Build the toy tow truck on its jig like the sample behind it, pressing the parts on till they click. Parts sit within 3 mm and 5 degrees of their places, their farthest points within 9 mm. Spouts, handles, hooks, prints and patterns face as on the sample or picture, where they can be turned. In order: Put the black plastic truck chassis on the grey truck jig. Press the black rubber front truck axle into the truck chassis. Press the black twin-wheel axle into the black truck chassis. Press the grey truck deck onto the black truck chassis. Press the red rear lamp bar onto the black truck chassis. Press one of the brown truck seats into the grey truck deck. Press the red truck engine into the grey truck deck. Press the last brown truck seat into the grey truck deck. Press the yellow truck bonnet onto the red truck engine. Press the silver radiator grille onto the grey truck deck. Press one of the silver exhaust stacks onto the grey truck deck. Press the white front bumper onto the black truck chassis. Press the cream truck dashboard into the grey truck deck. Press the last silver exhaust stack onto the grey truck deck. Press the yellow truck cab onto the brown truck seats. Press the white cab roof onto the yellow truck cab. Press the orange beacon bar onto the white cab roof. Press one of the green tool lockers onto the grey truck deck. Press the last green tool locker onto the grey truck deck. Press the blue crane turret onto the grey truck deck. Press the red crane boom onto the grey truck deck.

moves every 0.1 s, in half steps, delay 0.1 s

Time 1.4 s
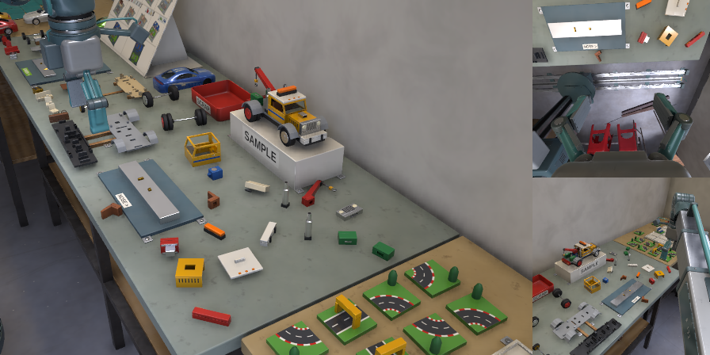C532 R431595445500600500554500416096e409544455

hold
B500505497
B500518491
B500534482
B499546476
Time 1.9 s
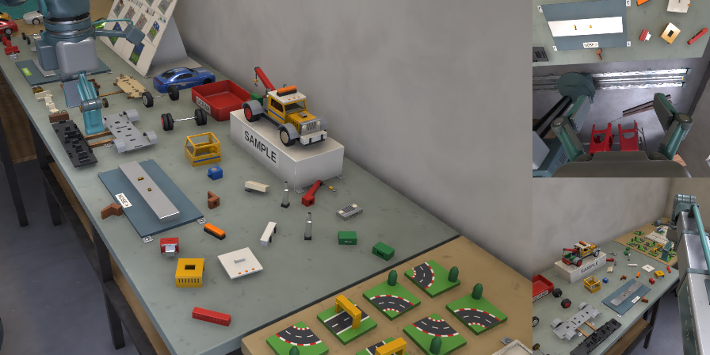C532 R428595446500600500552500415096e407544455

B499550474
B498545477
B497532483
B499514492
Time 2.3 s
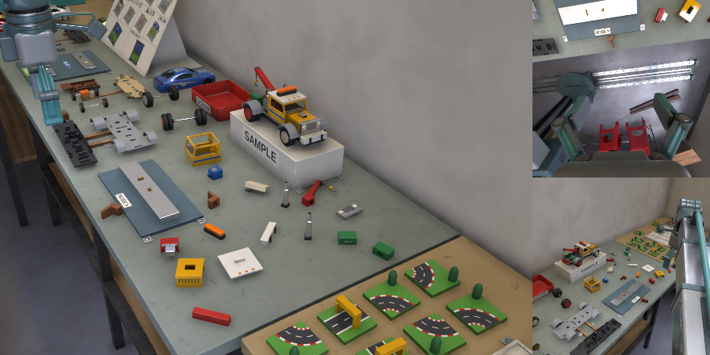C532 R412595452500600500546500411096e392544462

hold
hold
hold
hold
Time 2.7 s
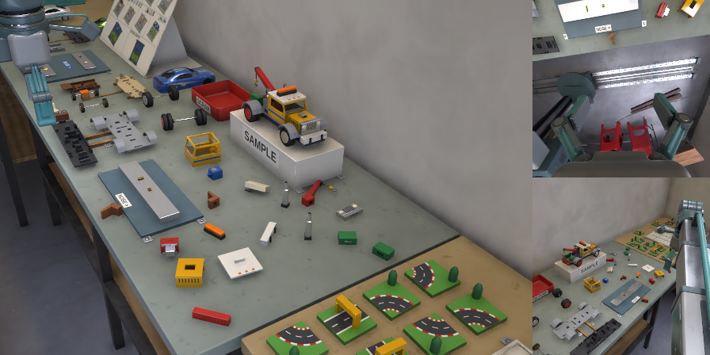C532 R411595451500600500545500411096e389544463

hold
hold
hold
hold
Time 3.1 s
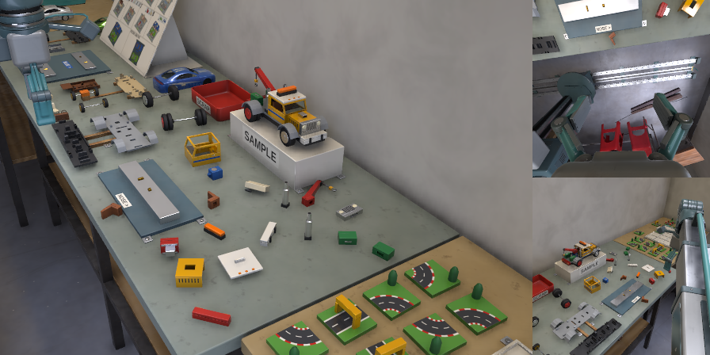C532 R411595451500600500546500411096e389544463

hold
R496500514500506500468
R492500532500516500500
R483504565500534500500
R473510595500550500500
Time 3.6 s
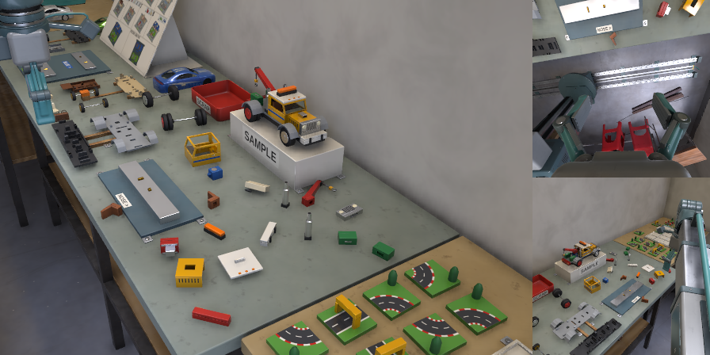C532 R410595453500600500543500410090e389544465

R464530629500566500500
R458552650500578500500
R455580662500584500500
R453600666500586500500
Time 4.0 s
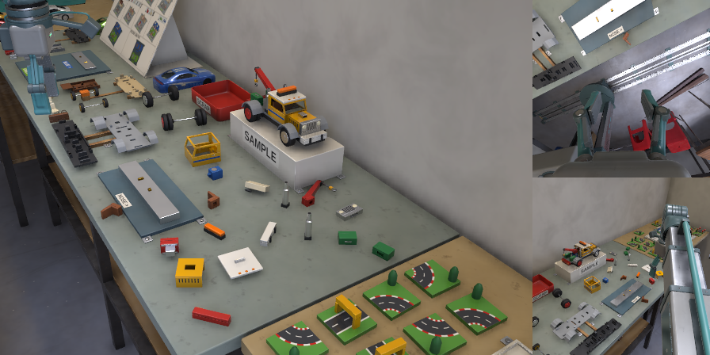C532 R405599472500600500510500401064e383548482

R453612666502586501500
R453618666502586501500
R453618666500588500500
R454618664500586500500
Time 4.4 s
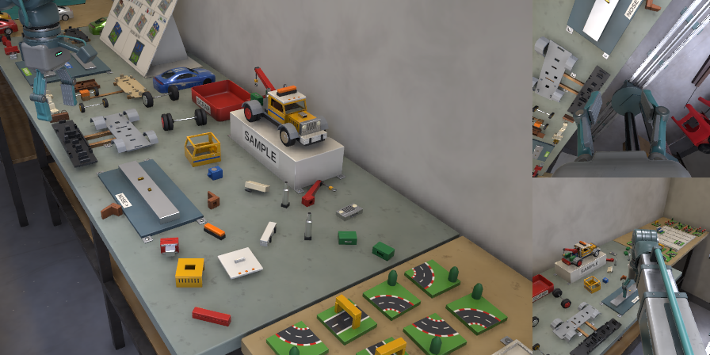C532 R397617500500600500462499408064e374564506

R455612651500580500500
R461602634502572501500
R470580601503554499500
R480556570503538499500
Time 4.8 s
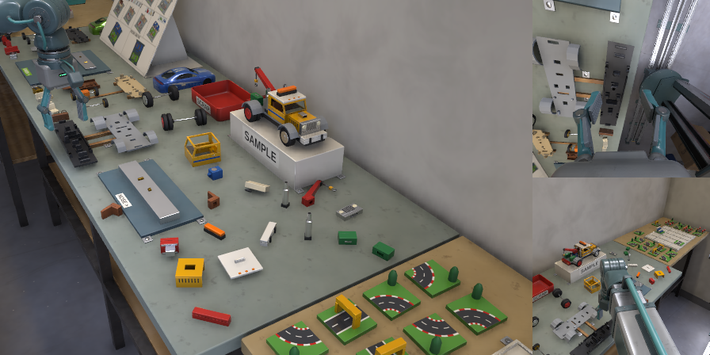C532 R390636526499600499424498435064e365580527

R491530538
R497512516500510500500
hold
hold
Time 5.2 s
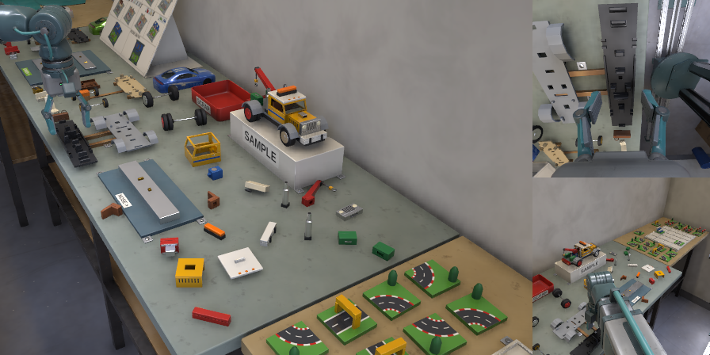C532 R387643535499600500414499449064e363585534

hold
R502506501503500499500
R503512499
R503522499
R501528498
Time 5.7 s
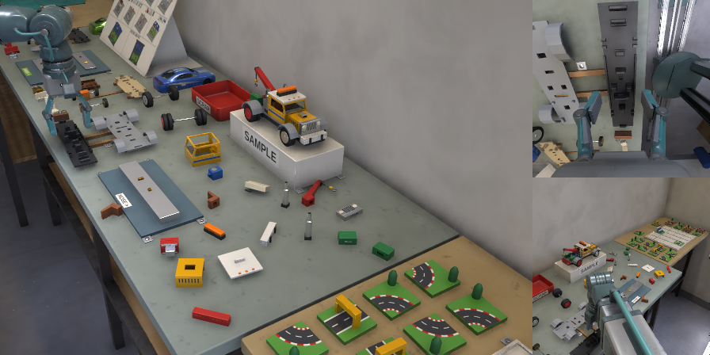C532 R387644535499600500414500449064e363586534

R500528500
R500524500500500500460
R500516500500500500460
R500508500500500500460
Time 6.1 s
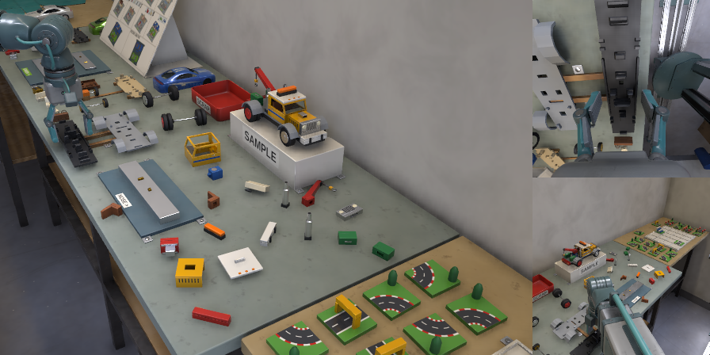C532 R388648535500600501414500449064e363590534

R500504500501500498460
R500500500501500498460
R500500500500500500490
R500502500500500500490
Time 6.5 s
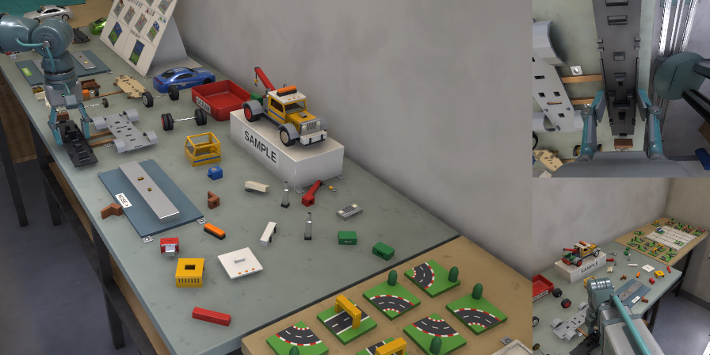C532 R388649535500600501414500449049e363590534

R500502500500500500490
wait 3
R500490500
R503478499
R512458488
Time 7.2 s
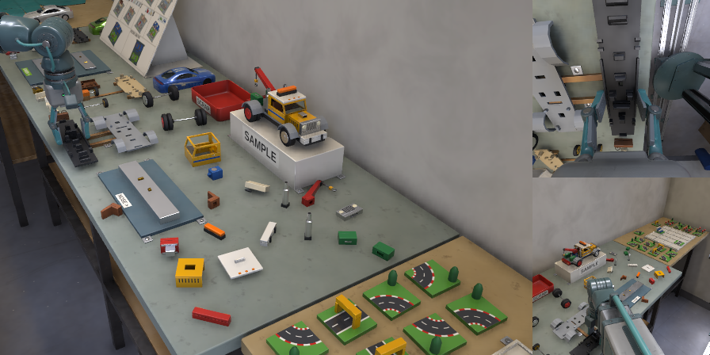C532 R388649535500600501414500449049e363590534

R525448474
R549456452
R570470431500498500500
R590486412
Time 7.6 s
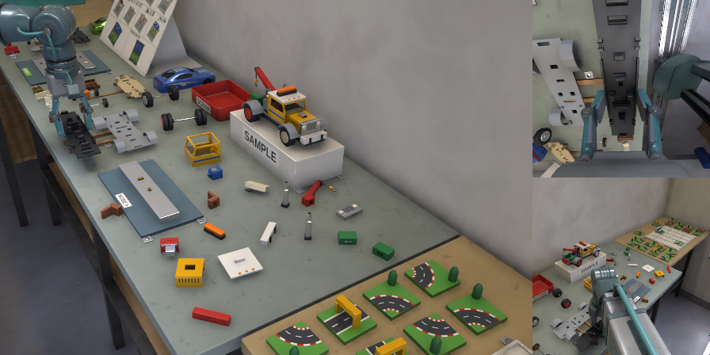C532 R393641530500600501414501449049e366584531

R603494398498496499500
R611498391
R615500388
R615500388497498501500
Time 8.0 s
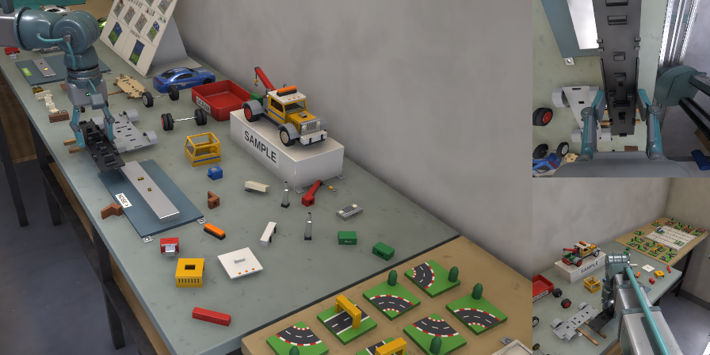C532 R410640513500600501415501448049e382583518

R614500390
R610500393498496499500
R602500400
R584498416
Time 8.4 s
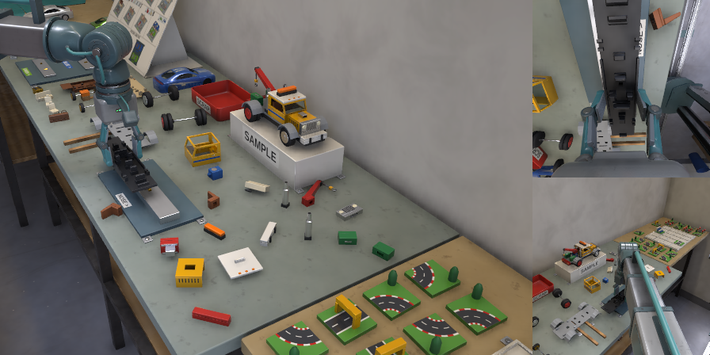C532 R429640495500600500416500446049e402583502

R566500436
R541502460
R521506479
R508512493
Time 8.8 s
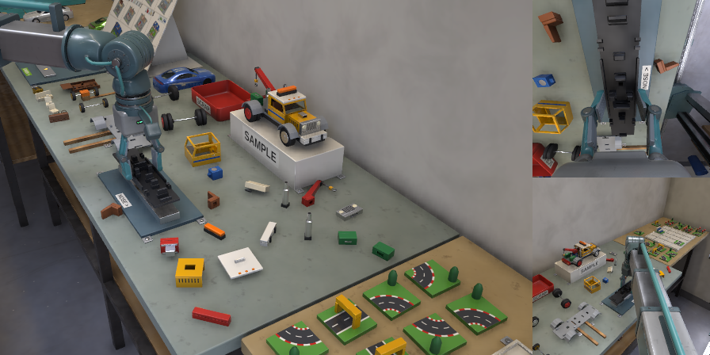C532 R439641485500600500416500446049e415583491

R501518498
R500516500
hold
hold
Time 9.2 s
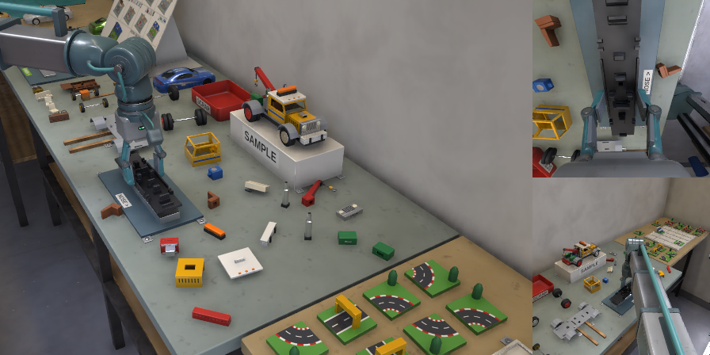C532 R440643484500600500416500446049e416585491

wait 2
R500504500
R500508500
R500512500
R500512500
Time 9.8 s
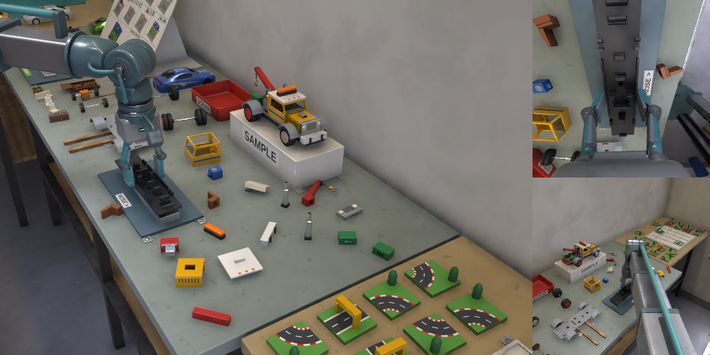C532 R440644484500600500416500446049e415586491

R500510500
R500508500
R500506500
hold
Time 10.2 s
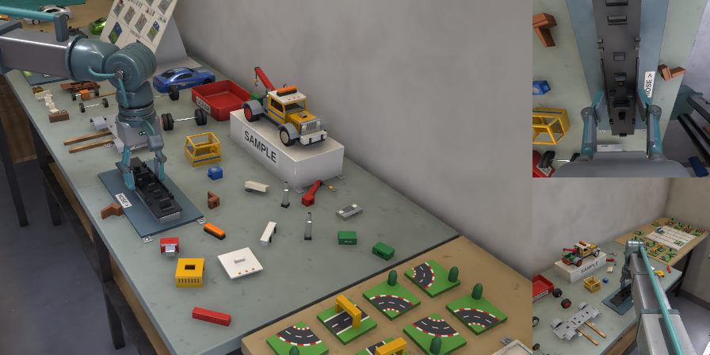C532 R440646484500600500416500446049e416588490

R500504500500498500500
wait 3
R501510498
R501518498
R501526498
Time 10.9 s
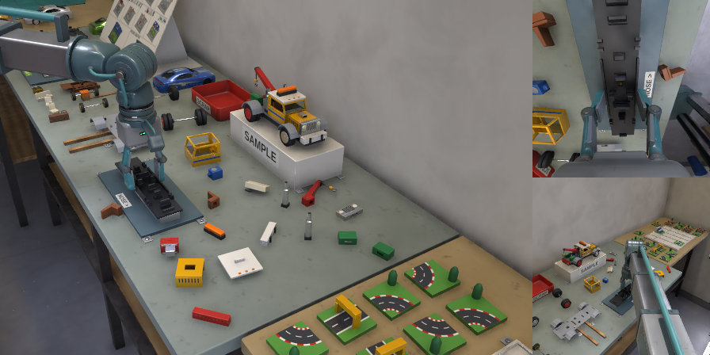C532 R440646484499600500416500446049e416588490

R500532500
hold
R500532500
hold
hold
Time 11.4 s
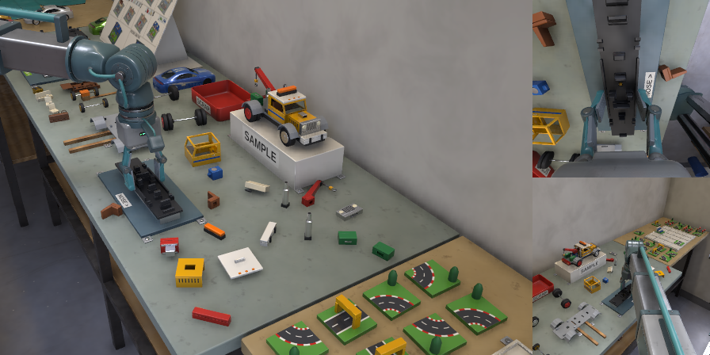C532 R440646484500600500416500446049e416588490

R500516500
R500504500500500500510
R498502499500500500506
R498500499
hold
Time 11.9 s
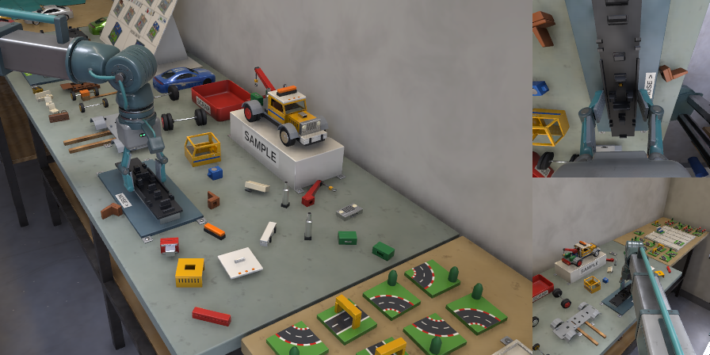C532 R440647484500600500416500446055e416588490

R500494500
R502488501
R501476503
R499456513500494500500
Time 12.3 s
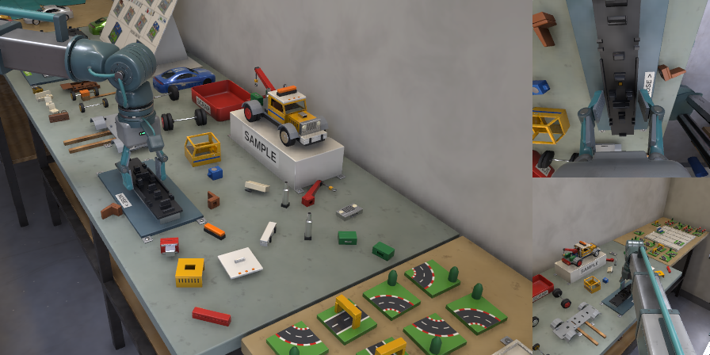C532 R440645484500600500416500446055e416588490

R493446528500488500500
R488452558500474500500
R482468589500462500500
R479486620500448500500
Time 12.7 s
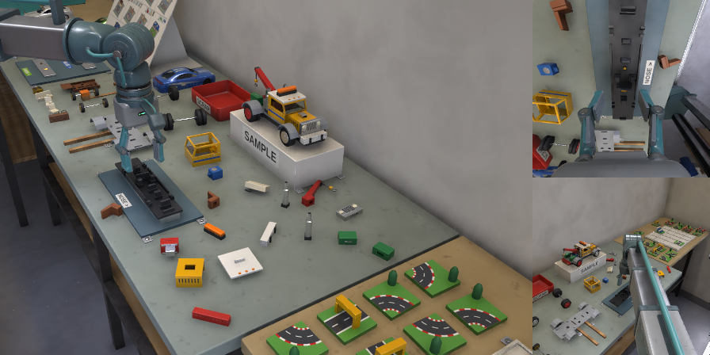C532 R439637490500600500421500438055e415581494

R476494641500438500500
R472498653500432500500
R470500658500430500500
R469500660500430500500
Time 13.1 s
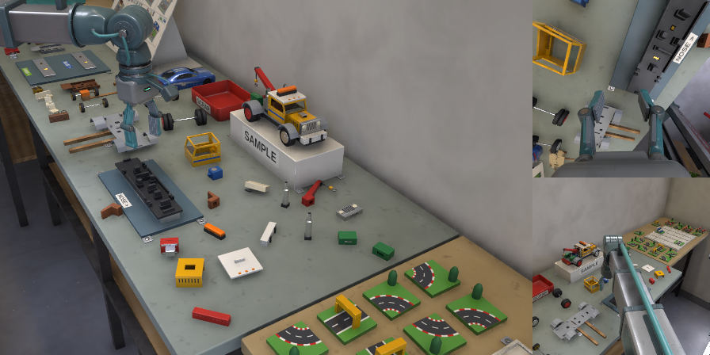C532 R434636513500600500448500415055e410579513

R471500661502430501500
R471500661502430501500
R471500661502430501500
R471500661500430500500
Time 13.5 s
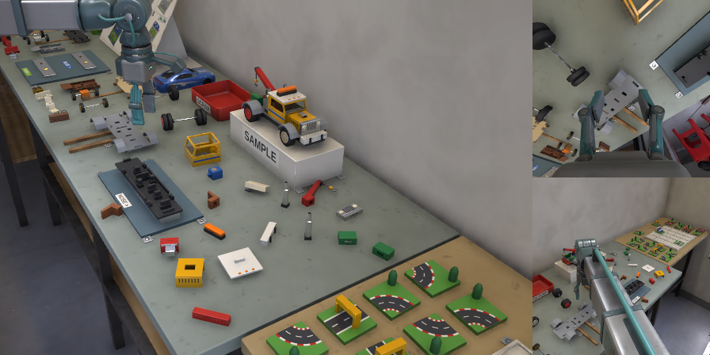C532 R429636544500600500491500400055e404579542

R469500660500430500500
R470502658502430501500
R471502656502430501500
R474510645502436501500
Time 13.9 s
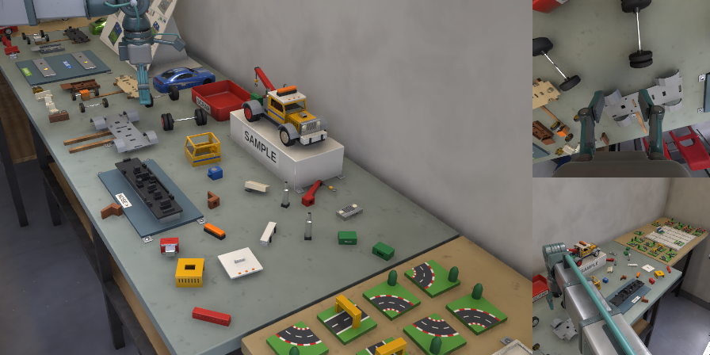C532 R424636567500600499527499404055e400579559

R478518627502444501500
R483526593502458501500
R488528563502472501500
R493522534
